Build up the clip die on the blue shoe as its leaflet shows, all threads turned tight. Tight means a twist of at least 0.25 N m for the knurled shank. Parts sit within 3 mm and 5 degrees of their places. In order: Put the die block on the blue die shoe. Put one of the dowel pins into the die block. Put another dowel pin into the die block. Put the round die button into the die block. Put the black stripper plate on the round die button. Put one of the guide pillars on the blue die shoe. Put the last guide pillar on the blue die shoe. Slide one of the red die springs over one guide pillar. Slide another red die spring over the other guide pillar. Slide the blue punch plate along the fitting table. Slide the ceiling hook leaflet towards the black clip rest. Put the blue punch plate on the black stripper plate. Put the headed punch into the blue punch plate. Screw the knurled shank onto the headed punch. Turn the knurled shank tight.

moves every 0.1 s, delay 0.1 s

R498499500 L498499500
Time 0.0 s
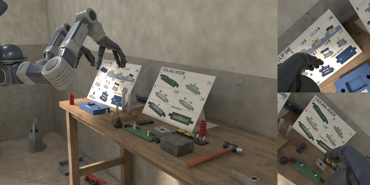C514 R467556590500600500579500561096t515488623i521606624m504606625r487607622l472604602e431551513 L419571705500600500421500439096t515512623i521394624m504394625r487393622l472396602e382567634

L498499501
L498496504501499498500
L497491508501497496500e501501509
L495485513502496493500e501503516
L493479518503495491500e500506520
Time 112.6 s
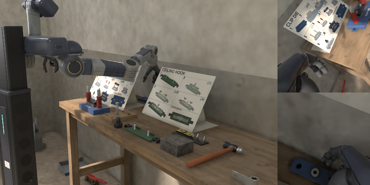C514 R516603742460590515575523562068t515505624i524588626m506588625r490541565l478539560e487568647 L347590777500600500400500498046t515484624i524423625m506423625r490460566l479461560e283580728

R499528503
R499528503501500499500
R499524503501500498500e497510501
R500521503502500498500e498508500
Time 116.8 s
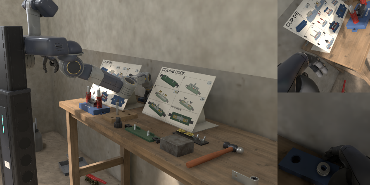C514 R516636747478593530577497564064t515513624i524592625m507593625r490541565l478539560e483591640 L347590777500600500400500498046t515484624i524423625m506423625r490460566l479461560e283580728

Rt500503500
Rt500503500
Rt500503500
hold
Rt500502500
hold
Rt499502500
Rt499497500
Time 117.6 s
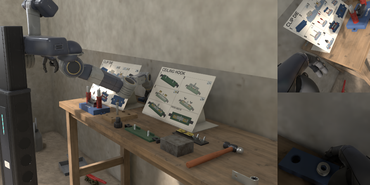C514 R516636747478593530577497564059t515519624i524592625m507593625r490541565l478539560e483591640 L347590777500600500400500498046t515484624i524423625m506423625r490460566l479461560e283580728

Rt500504500i499494501m500496500l501500499
Rt501513498i499489501m500492500r500500498l501500497
Rt502523494i499484500m499487498r500500497
Rt502521494i499484500m499487498r500500497l501500497
Rt502521494i498482499m499485498r500500497l501500497
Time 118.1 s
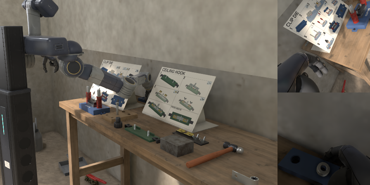C514 R517636747478593530577497563051t515524623i524590625m507590625r490541563l479539557e483591640 L347590777500600500400500498046t515484624i524423625m506423625r490460566l479461560e283580728

Rr500500497
Rr500500497l500500498
R499499498r500501497l500500498
R499498498l500501498
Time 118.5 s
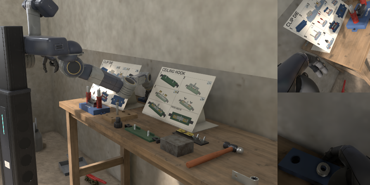C514 R517636747478593530577497564050t515524624i524590625m507590625r490540559l479539554e483591640 L347590777500600500400500498046t515484624i524423625m506423625r490460566l479461560e283580728

R499496498500500501500e502495500
R499494497501500502500r500501498l500501499
R499493497
R499491497
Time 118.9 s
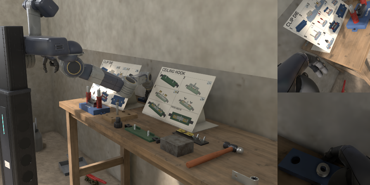C514 R516635747477592530577499564050t515524624i523589625m506589625r490542557l479540552e483590639 L347590777500600500400500498046t515484624i524423625m506423625r490460566l479461560e283580728

R499489497t502523493m500487498r499501499l500501499
R500489497
R500490498
hold
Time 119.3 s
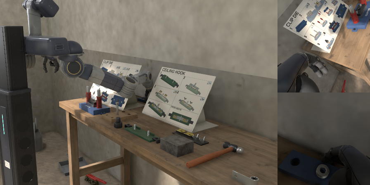C514 R516634746476592530577499563050t514523624i523588625m506588625r490543556l478541551e484590638 L347590777499600500400499498046t515484624i524423625m506423625r490460566l479461560e283580728

Rt504524493i500486500
Rt503521494i500488499m500485498
R501504499t502515495i500492499m499486498
R502503500t502516494m499485498
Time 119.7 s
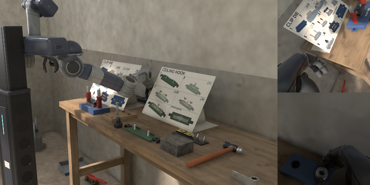C514 R516631747477592531577498564028t515535621i523573625m507584625r490543556l478541551e484589638 L346590777500600500400500498046t515484624i524423625m506423625r490460566l479461560e283580728

R503503500t503522492i499490498m499482497
Rt504524491
R503503498t504525490i499493498
R503503497499501500500t504526489m500485496
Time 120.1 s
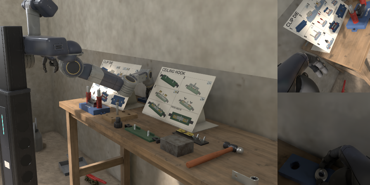C514 R517631747477592531577498564027t515533623i523570624m506581626r490543556l478541551e484588639 L346590777500600500400500498046t515484624i524423625m506423625r490460566l479461560e283580728

R504504495498502499500
R505503493497502499500
R507503490496503499500
R509504488495503498500t503523490m499484495
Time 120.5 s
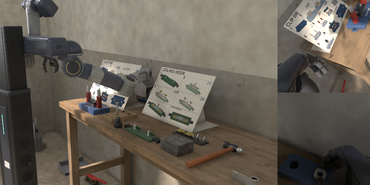C514 R518630746478593530578498563016t517541620i523568624m507574624r490543556l478541551e484588639 L346590777500600500400500498046t515484624i524423625m506423625r490460566l479461560e283580728

R509506488495503498500t501515494i499489498m499494499
R510506487495504498500
R506504489495503498500t499499502i499494499m500501501
R504500490495502498500t499499502i500495499m500498500
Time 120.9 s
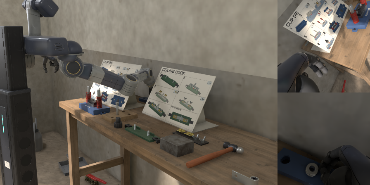C514 R522631742483595525581499559000t518556615i523563623m506564621r490543556l478541551e485587637 L347590777499600500400499498046t515484624i524423625m506423625r490460566l479461560e283580729

R503499491496502498500t500501501i500494499m500497500r500500501l500500501
Rt500504499i500493499m500495499
R501500498500500500500t498482508i501505502m501505503r500498506l501498505
Rt498486508i501501502m501502504r500498509l501498508
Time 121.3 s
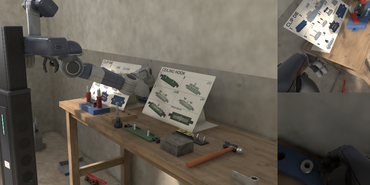C514 R523631739486597521582500557000t517555617i523562624m506562622r490542557l478541552e486586637 L347590777500600500400500498046t515484624i524423625m506423625r490460566l479461560e283580728

Ri500499501m500500503
Rt500500501i500496500m500499502
R499502499t500502500i500495500m500497501
R500500499500500500500i500496500m500496500
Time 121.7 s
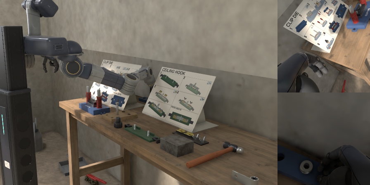C514 R524631739486597522582499558004t515542624i524561625m506562625r490541566l479539560e486586637 L347590777500600500400500498046t515484624i524423625m506423625r490460566l479461560e283580728

Ri500495500m500496500
Ri500495500m500496500
Ri500495500m500496500
Ri500495500m500496500
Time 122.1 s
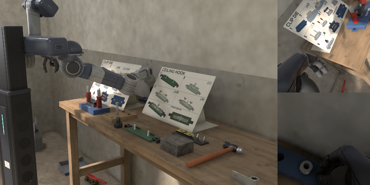C514 R524631739486597522582499558000t515543624i524555626m506557625r490541566l479539560e486586637 L347590777500600500400500498046t515484624i524423625m506423625r490460566l479461560e283580728

Ri500496500m500496501
R502496497499500499500m500496501
R505491495496500498500t501505498i499496498m500499499
R508491493494500496500t502517493i497491496m499494495r500500498l500500498
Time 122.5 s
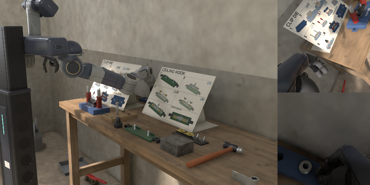C514 R524630738487597520582499558000t515542625i524551626m506553626r490541566l479539560e486585637 L347590777500600500400500498046t515484624i524423625m506423625r490460566l479461560e283580728

R510495492493500495500t502515495i498493497m499495497r500500497l501500497
R511497491493500496500t501504499i499498499m500499500
R510497492494500496500r500500497l501501497
R506499494496500497500t501503499i499497499r500500497
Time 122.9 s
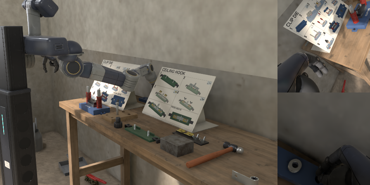C514 R529628735493599510582500558000t515544624i524551625m506553625r490541563l479539557e487581639 L347590777500600500400500498046t515484624i524423625m506423625r490460566l479461560e283580728

R502499497
Rr500501499l500500499
R500499499500500500500i500497500m500499500
R500499499
hold
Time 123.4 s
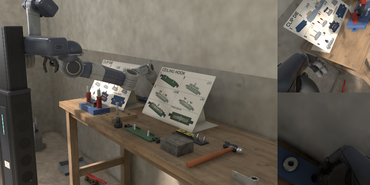C514 R530628734495600507582500558000t515544624i524551626m506553625r490541560l479540555e487580639 L347590777500600500400500498046t515484624i524423625m506423625r490460566l479461560e283580728

Rt505505499i502509502m500502501
Rt529516493i505538502m501515505r500496509l500500502
Rt544529480i507565492m502561502r498510543l500500524
Rt539539467i500572475m499582487r494556558l492525547
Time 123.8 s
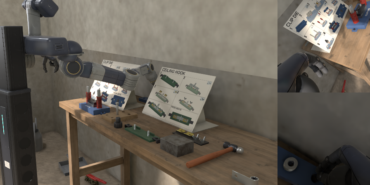C514 R530628734495600507582500558000t526549623i527565629m506558627r490540563l479540555e487580639 L347590777500600500400500498046t515484624i524423625m506423625r490460566l479461560e283580728

Rt514542460i500552470m499574473r492602526l481570536
Rt498530470i502539474m498548476r495586495l478579503
Rt494514486i500523485m499534480l488546488
Rt496503498i497513493m499527482l500513492
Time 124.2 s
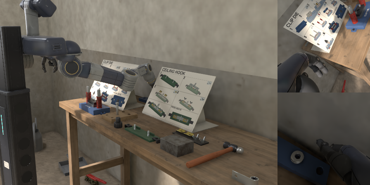C514 R526629732492600505582503558004t563597580i529616619m506616629r483616619l461603600e487581639 L345589776500600500400500498046t515484624i524423625m506423625r490460566l479461560e283580728

Rt497490508i491492505m498497498r500507496l502501500
Rt490476512i488461511m499453491r503461500l505474512
Rt480463509i491435504m500432459r507429472l513436499
Rt469456496i497450501m501451449r506437448l516432469
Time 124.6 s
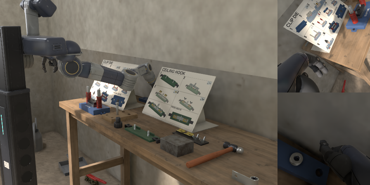C514 R528628733494600507582501557000t554590586i520603625m505592628r484602622l461606599e487581639 L346589776500600500400500498046t515484624i524423625m506423625r490460566l479461560e283580729

Rt476468493i501473496m501483462l510457459
Rt486483495i501492498l506490470
Rt493494497i500495499m501500495r500499493
Rt497498498i500496499r500501495l501500495
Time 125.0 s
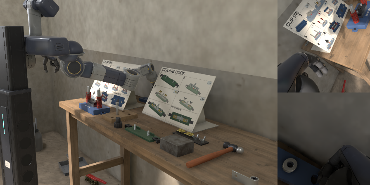C514 R531628735495600507582500558000t525547583i517551626m506543576r490540571l477538564e487580640 L347590777499600500400499498046t515484624i524423625m506423625r490460566l479461560e283580729

R498502498t498498499m500500499l501500498
R495505498t499499499
R494507497499500500500
R496508496499500499500
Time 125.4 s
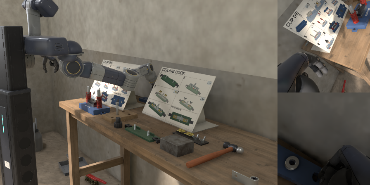C514 R529629734495600507582500558000t521544581i517548624m506544574r490541566l478539560e487581639 L347590777500600500400500498046t515484624i524423625m506423625r490460566l479461560e283580728

R498509496499499499500
R499509497
R499508498500500500500
R499507498
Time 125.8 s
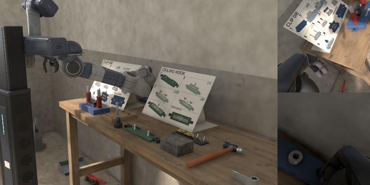C514 R528632733496600506581500558000t521544580i517548624m506544574r490541566l478539560e487583638 L347590777500600500400500498046t515484624i524423625m506423625r490460566l479461560e283580728

R499506497499500500500
R499506495
R500505492498500499500
R501505489497501499500e502498496
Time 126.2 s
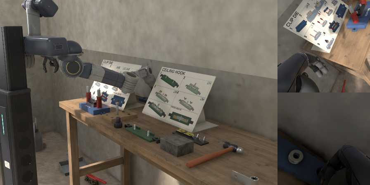C514 R528633733497600506581499558000t521544580i517549625m506544574r490541566l478539560e486584638 L346590777500600500400500498046t515484624i524423625m506423625r490460566l479461560e283580728

R502506485495501498500
R503505482495500498500
R504505482495500498500i500497499
R506505481494501497500
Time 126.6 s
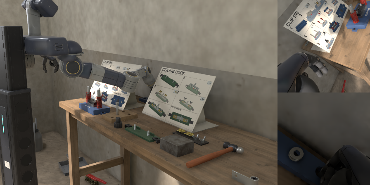C514 R528633730500600502581499559000t521544580i517549625m506544574r490541566l478539560e487583636 L346590777500600500400500498046t515484624i524423625m506423625r490460566l479461560e283580728

R507504481494501497500i500498499
R508504481494501497500
R508503481495501497500
R508502483495501497500i500499500
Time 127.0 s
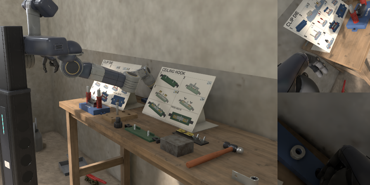C514 R530634724504600495581500559000t521544580i518545623m506544574r490541566l478539560e488582634 L346590777500600500400500498046t515484624i524423625m506423625r490460566l479461560e283580728

R508502485495501498500
R506501488497501498500
R505501490498500499500i499503501
hold
